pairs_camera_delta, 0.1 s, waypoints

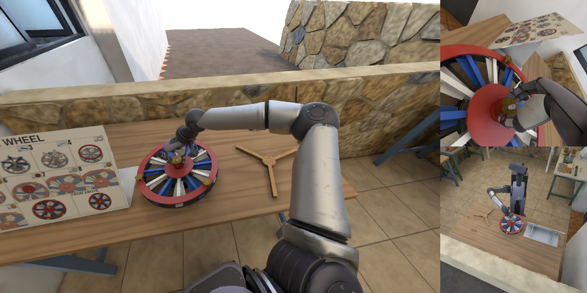R -163 53 555, 2 70 71, -100 -3 5, 27, tips 13 19 105, 21 58 105, 6 59 105, -8 34 49. Base. Head -26 46. Camera 541, 0 -70 -72

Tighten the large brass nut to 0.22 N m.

position x=-2 y=+0 z=+0 rotation rx=+0.0 ry=+25.5 rz=+26.6 grip=-14 thumb thumb_x=+1 thumb_y=+18 thumb_z=-5 index index_x=-2 index_y=-10 index_z=-3 middle middle_x=+0 middle_y=-10 middle_z=-3 ring ring_x=+0 ring_y=+0 ring_z=+0 | base forward=+0 left=+0 turn_left=+0.0 | head pan=+0.1 tilt=+0.0
